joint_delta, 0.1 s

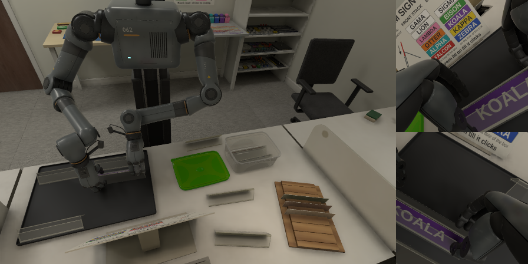R joints 7 39 -29 102 43 -78 32, 454 -224 38, -51 15 -84, 86 9 -51, 28, tips 16 23 123, 25 64 124, 6 70 124, -13 41 61. L joints 40 17 -88 94 0 -86 103, 446 -86 63, 6 1 -100, -99 -11 -6, 60, tips 17 15 121, 25 -62 125, 6 -62 125, -14 -62 121. Torso joints 728. Base. Camera 1032 29 814, -71 18 -68, 18 98 7

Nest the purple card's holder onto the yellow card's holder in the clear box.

R537490493462528458499485t501506499i500498500m500498500r500500500 L507449497436503516500499t500500500i500500499m500499501r500500500 B500500500
